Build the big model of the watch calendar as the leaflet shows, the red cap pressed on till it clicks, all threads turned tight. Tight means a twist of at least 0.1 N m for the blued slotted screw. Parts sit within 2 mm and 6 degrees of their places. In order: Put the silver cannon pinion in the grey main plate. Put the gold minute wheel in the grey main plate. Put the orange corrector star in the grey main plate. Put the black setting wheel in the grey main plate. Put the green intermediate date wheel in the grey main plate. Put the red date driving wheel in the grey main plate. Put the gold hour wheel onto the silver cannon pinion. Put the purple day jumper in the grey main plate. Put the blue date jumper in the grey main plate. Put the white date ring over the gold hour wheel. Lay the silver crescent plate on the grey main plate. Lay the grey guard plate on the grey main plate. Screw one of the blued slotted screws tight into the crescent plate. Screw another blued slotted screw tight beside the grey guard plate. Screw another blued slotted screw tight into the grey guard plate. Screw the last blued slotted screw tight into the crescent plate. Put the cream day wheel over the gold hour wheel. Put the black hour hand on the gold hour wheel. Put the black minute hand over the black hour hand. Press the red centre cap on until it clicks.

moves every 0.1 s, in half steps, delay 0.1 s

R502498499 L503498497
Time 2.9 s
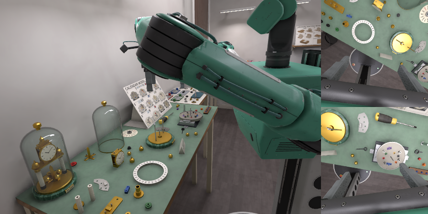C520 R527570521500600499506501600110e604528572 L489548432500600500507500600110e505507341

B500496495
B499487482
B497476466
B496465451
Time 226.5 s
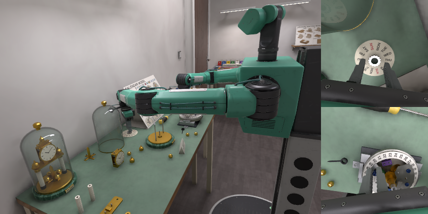C520 R530617532500600500508500600010e591578601 L443630508500600500461500592041e485561425

hold
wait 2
R504498501 L502498499
hold
L502498499
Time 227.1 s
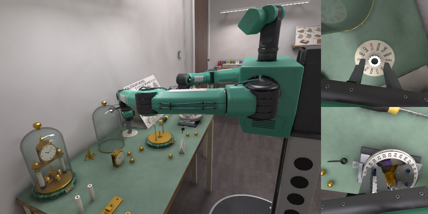C520 R530617532500600500508500600010e591578601 L443630508500600500461500592041e485561425

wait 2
R502500499
R502502499 L502498499
R504506501
R502506500
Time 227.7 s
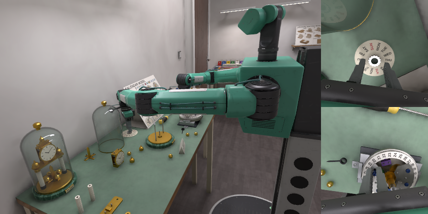C520 R530618532500600500508500600010e592578601 L444630508500600500461500592041e485561425

R502506499
hold
R502502499
R500502498
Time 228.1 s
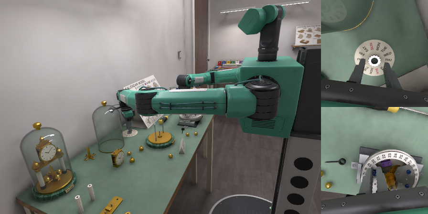C520 R531619533500600500508500600010e592579601 L444630509500600500461500592041e485561425

R502506499
R502508499
R502508499
hold
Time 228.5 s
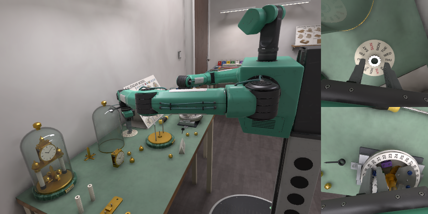C520 R531621532500600500508500600010e592580601 L444630509500600500461500592041e485561425

hold
R502498499
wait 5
R502498500500528500500
R502500500500558500500
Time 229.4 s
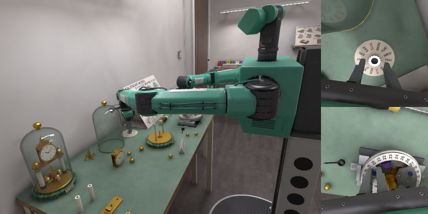C520 R531621532500600500508500600010e592580601 L444630509500600500461500592041e485561425

R504500501500568500500
R504500501500564500510
R504500501500540498500
R502498499500514500500
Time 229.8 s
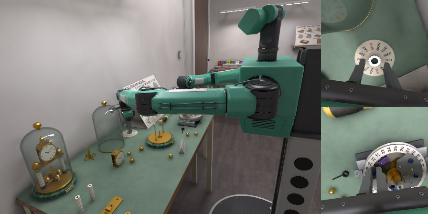C520 R531621533500600500551500586013e593581601 L443630508500600500461500592041e485561425

R505496489
R508492483500500500500
R515492489500500500491
R519492499
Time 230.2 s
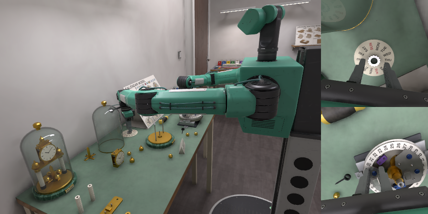C520 R531621533499600501557500582020e593581601 L443631509500600500461501592041e485561426

R504492507499500498500
R490492514
R483494510
R486498497
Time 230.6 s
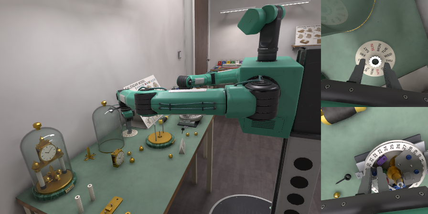C520 R530621533499600500556500583012e593581601 L443630508500600500461500592041e485560425

R504500483
R525498475
R529498484
R520498503
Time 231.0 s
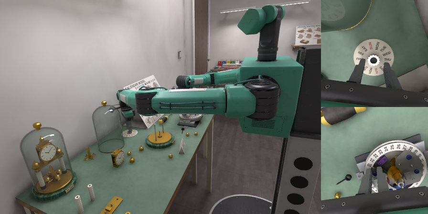C520 R531621532500600500557500582012e592581601 L444631509500600500461500592041e485561426

R498498518
R482498524
R478500515
R486500497
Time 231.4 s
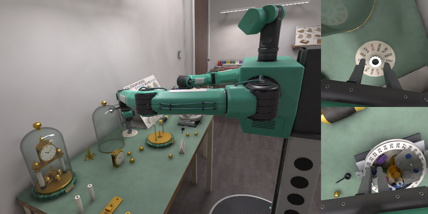C520 R530620533500600499557501582013e593581601 L443630508500600500461500592041e485561425

R507500481
R525498475
R531498485
R520496503
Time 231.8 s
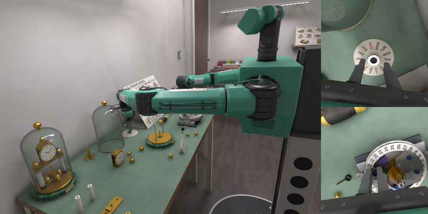C520 R531621532500600500557500582012e592581601 L444631509500600500461500592041e485561426

R498498518
R482498524
R478498515
R486500497
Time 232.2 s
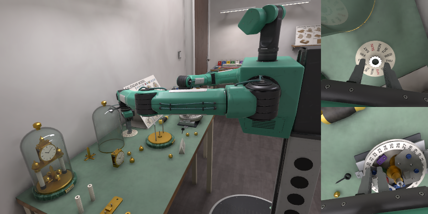C520 R530621533500600499557501582013e593581601 L443630508500600500461500592041e485561425

R507500481
R527498476
R531498485
R518496502
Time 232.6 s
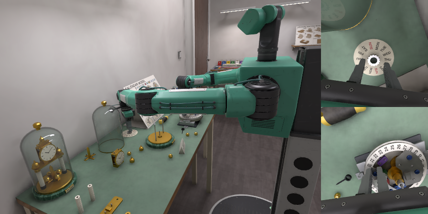C520 R531621532500600500557500582012e592581601 L444631509500600500461500592041e485561426

R498498518
R482498524
R478500515
R486500497
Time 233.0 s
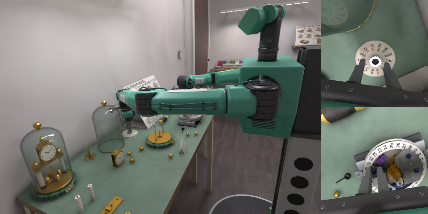C520 R530621533500600499557501582013e593581601 L443630508500600500461500592041e485561425

R507498481
R525496475
R529498484
R518498502
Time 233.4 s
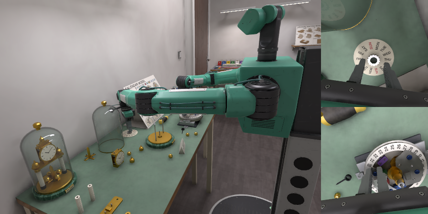C520 R531621532500600501557500582012e592581600 L444631509500600500461500592041e485561426

R498498518
R484498525
R478500515
R484500498
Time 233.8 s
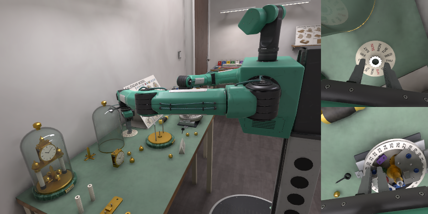C520 R530621533500600499557501582013e593581601 L443630508500600500461500592041e485561425

R505498489
R524496487
R523498489
hold
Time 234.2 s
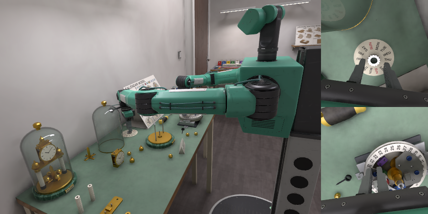C520 R531621533500600500557500582012e593581601 L444631509500600500461500592041e485561426

R504498499
hold
R502498499
R502498492
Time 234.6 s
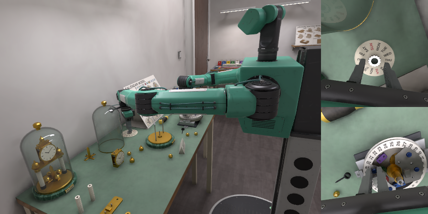C520 R532621532500600500557500582011e593582601 L443630508500600500461500592041e485561425

R505498487
R509498496
R510498509
R498498518
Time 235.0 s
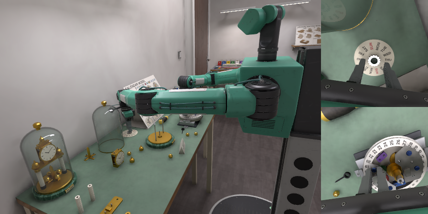C520 R532621532500600500557500582011e593582601 L443631509500600500461500592041e485561426

R484498525
R478500515
R484500496
R507498481
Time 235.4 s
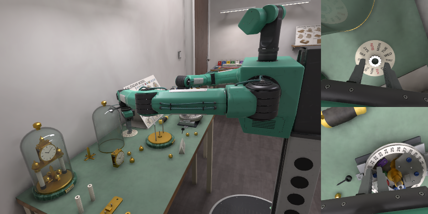C520 R529621534500600500557500582011e593581601 L444630508500600500461500592041e485561425

R525498475
R529498484
R517496504
R498498518
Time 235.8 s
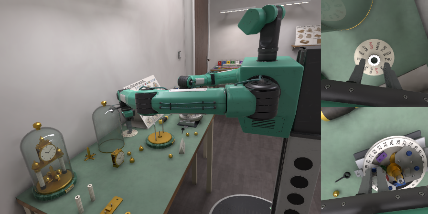C520 R532621532499600500557500582011e593582601 L444630509500600500461500592041e485561426

R484498525
R478500515
R487500495
R507498479
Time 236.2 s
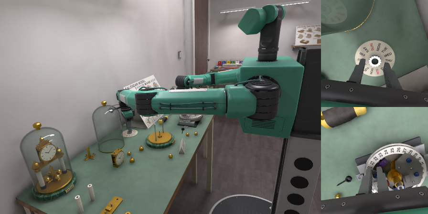C520 R529621534500600500557500582011e593581601 L443630508500600500461500592041e485561425

R527496476
R529496484
R517498504
R498498518
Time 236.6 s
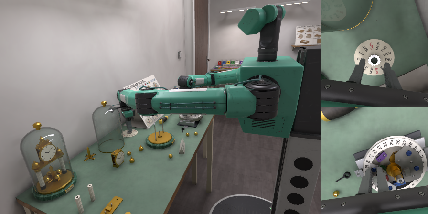C520 R532621532499600500557500582012e593582601 L444630509500600500461500592041e485561426

R482500524
R478500513
R486500497
R507498481
